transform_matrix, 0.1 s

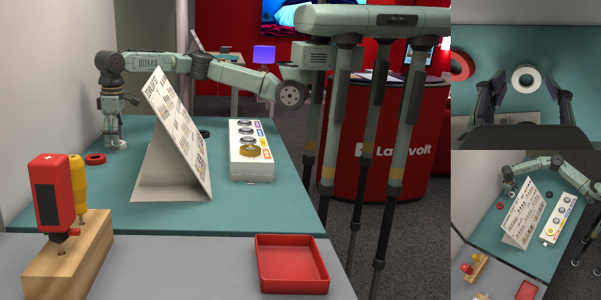R 823 170 30, 0 0 -100, 0 -100 0, 75. Base. Camera 479 1314 413, -1 -94 -34, -100 0 3
matrix: 1.000 0.003 -0.001 0.823 0.003 -1.000 -0.003 0.170 -0.001 0.003 -1.000 0.030; gripper: 0.075
base: 0.000 0.000 0.000

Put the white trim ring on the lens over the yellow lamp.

matrix: 1.000 0.005 0.003 0.822 0.005 -1.000 0.000 0.170 0.003 0.000 -1.000 0.024
